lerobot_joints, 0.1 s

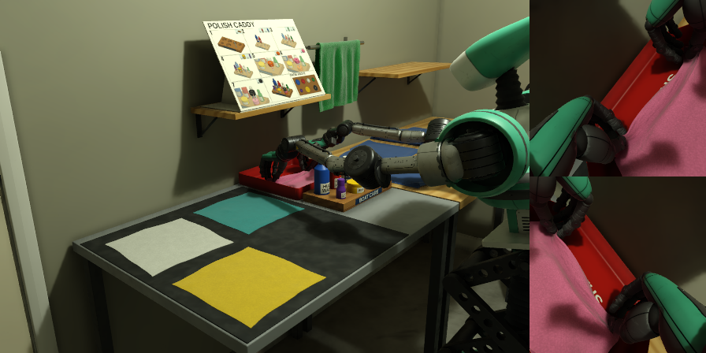R joints 84 6 -45 34 43 -42 -6, 821 -96 830, 28 0 -96, 89 38 26, 4, tips 15 37 124, 21 56 125, 4 56 125, -12 56 122, -28 57 109. L joints 84 4 -41 32 40 -42 -7, 822 86 832, 29 -1 -96, -88 38 -27, 0, tips 15 -44 123, 21 -57 126, 4 -55 125, -12 -51 122, -28 -53 110. Torso joints 160. Base. Camera -298 1295 1365, 66 -69 -30, -73 -69 -3
{"right_j1.pos": 83.8, "right_j2.pos": 6.1, "right_j3.pos": -45.2, "right_j4.pos": 33.9, "right_j5.pos": 42.8, "right_j6.pos": -42.0, "right_j7.pos": -5.9, "right_grip.pos": 5, "right_thumb_x.pos": 14.9, "right_thumb_y.pos": 36.5, "right_thumb_z.pos": 124.3, "right_index_x.pos": 21.0, "right_index_y.pos": 55.9, "right_index_z.pos": 125.0, "right_middle_x.pos": 3.8, "right_middle_y.pos": 56.1, "right_middle_z.pos": 125.2, "right_ring_x.pos": -12.4, "right_ring_y.pos": 55.9, "right_ring_z.pos": 121.5, "right_little_x.pos": -27.9, "right_little_y.pos": 57.5, "right_little_z.pos": 109.3, "left_j1.pos": 83.6, "left_j2.pos": 3.7, "left_j3.pos": -41.3, "left_j4.pos": 32.3, "left_j5.pos": 39.6, "left_j6.pos": -41.8, "left_j7.pos": -7.2, "left_grip.pos": 0, "left_thumb_x.pos": 15.1, "left_thumb_y.pos": -43.5, "left_thumb_z.pos": 122.8, "left_index_x.pos": 21.2, "left_index_y.pos": -56.5, "left_index_z.pos": 126.0, "left_middle_x.pos": 3.8, "left_middle_y.pos": -55.2, "left_middle_z.pos": 124.7, "left_ring_x.pos": -12.1, "left_ring_y.pos": -51.4, "left_ring_z.pos": 121.7, "left_little_x.pos": -27.8, "left_little_y.pos": -52.7, "left_little_z.pos": 109.6, "t1.pos": 159.9, "forward.pos": 0.0, "left.pos": 0.0, "turn_left.pos": 0.0}

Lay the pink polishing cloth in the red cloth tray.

{"right_j1.pos": 83.9, "right_j2.pos": 6.0, "right_j3.pos": -45.2, "right_j4.pos": 33.7, "right_j5.pos": 42.9, "right_j6.pos": -41.9, "right_j7.pos": -6.1, "right_grip.pos": 6, "right_thumb_x.pos": 14.9, "right_thumb_y.pos": 35.6, "right_thumb_z.pos": 124.2, "right_index_x.pos": 21.1, "right_index_y.pos": 56.7, "right_index_z.pos": 125.6, "right_middle_x.pos": 4.3, "right_middle_y.pos": 56.2, "right_middle_z.pos": 125.4, "right_ring_x.pos": -12.4, "right_ring_y.pos": 57.8, "right_ring_z.pos": 121.5, "right_little_x.pos": -27.9, "right_little_y.pos": 60.2, "right_little_z.pos": 109.3, "left_j1.pos": 83.6, "left_j2.pos": 3.7, "left_j3.pos": -41.3, "left_j4.pos": 32.3, "left_j5.pos": 39.6, "left_j6.pos": -41.7, "left_j7.pos": -7.2, "left_grip.pos": 0, "left_thumb_x.pos": 15.2, "left_thumb_y.pos": -39.5, "left_thumb_z.pos": 123.3, "left_index_x.pos": 20.7, "left_index_y.pos": -55.1, "left_index_z.pos": 124.5, "left_middle_x.pos": 3.8, "left_middle_y.pos": -56.7, "left_middle_z.pos": 124.7, "left_ring_x.pos": -12.6, "left_ring_y.pos": -55.4, "left_ring_z.pos": 121.7, "left_little_x.pos": -27.8, "left_little_y.pos": -56.7, "left_little_z.pos": 109.5, "t1.pos": 159.9, "forward.pos": 0.0, "left.pos": 0.1, "turn_left.pos": 0.0}
